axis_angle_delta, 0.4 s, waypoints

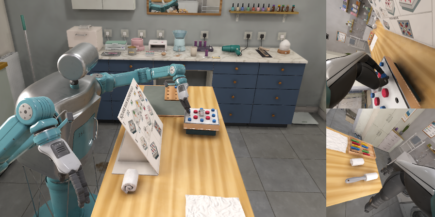R 465 -553 1072, 0 0 -100, 87 -50 0, 96, tips 15 -12 123, 21 106 124, 4 106 125. L 625 264 931, 40 2 -91, -22 97 -7, 5, tips 15 -31 124, 16 -59 125, 6 -44 66. Base. Camera 836 -1047 1588, -23 87 -44, 97 26 1

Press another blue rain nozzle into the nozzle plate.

right position: 0.0 0.0 0.0
left position: 0.0 0.1 0.2; rotation: -0.32 0.49 0.81 16.5; gripper: 0.0; thumb: 0.1 -1.0 -0.2; index: 0.1 0.8 -0.3; middle: 0.0 -0.1 -0.4
base: 0.0 0.0 0.0
